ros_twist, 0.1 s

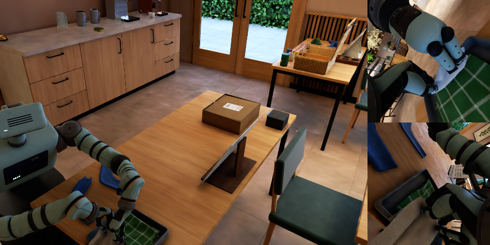R 656 68 75, 21 -2 -98, -13 99 -5, 0, tips 13 31 104, 17 44 103, 3 42 107. L 728 72 75, 21 -2 -98, -16 99 -6, 0, tips 15 -30 105, 18 -41 105, 4 -40 105. Base. Camera 1350 -315 968, -57 65 -50, 75 67 2

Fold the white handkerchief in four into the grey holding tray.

right_twist: {linear: {x: -0.005, y: 0.061, z: -0.018}, angular: {x: -0.06, y: 0.00, z: 0.00}}
right_gripper: {position: 0.000}
right_thumb: {thumb_x: 0.000, thumb_y: 0.000, thumb_z: 0.000}
right_index: {index_x: 0.000, index_y: 0.000, index_z: 0.000}
right_middle: {middle_x: 0.000, middle_y: 0.000, middle_z: 0.000}
left_twist: {linear: {x: -0.005, y: 0.061, z: -0.021}, angular: {x: -0.05, y: -0.03, z: -0.01}}
left_gripper: {position: 0.000}
left_thumb: {thumb_x: 0.000, thumb_y: 0.000, thumb_z: 0.000}
left_index: {index_x: 0.000, index_y: 0.000, index_z: 0.000}
left_middle: {middle_x: 0.000, middle_y: 0.000, middle_z: 0.000}
cmd_vel: {linear: {x: 0.000, y: 0.000}, angular: {z: 0.00}}
